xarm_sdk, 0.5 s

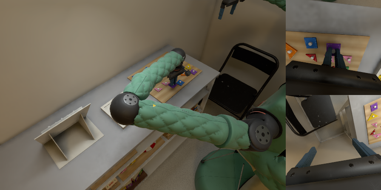R 698 -326 307, 0 0 -100, 0 100 0, 110. L 587 206 64, 0 0 -100, 0 100 0, 11. Camera 5 847 912, 54 -38 -75, -58 -81 -1
right.set_servo_cartesian([698.0, -325.6, 306.5, -180.0, -0.1, -180.0])
right.set_gripper_position(850)
left.set_servo_cartesian([587.0, 205.6, 64.4, -180.0, 0.2, -180.0])
left.set_gripper_position(83)

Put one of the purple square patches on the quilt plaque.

right.set_servo_cartesian([698.3, -325.3, 306.3, -179.9, 0.0, -180.0])
left.set_servo_cartesian([603.7, 277.5, 73.7, -179.8, 0.0, -179.9])
left.set_gripper_position(63)
